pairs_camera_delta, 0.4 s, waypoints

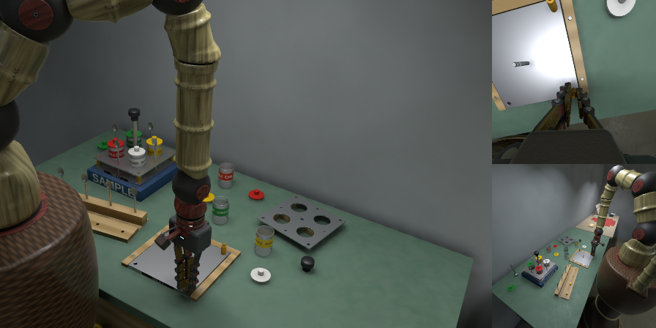R -138 283 1208, -8 86 50, 77 37 -52, 11. Base. Camera 896, 8 -86 -50

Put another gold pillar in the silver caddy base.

position x=-1 y=+3 z=+1 rotation rx=+0.0 ry=+0.0 rz=-0.1 grip=-11 | base forward=+0 left=+0 turn_left=+0.0
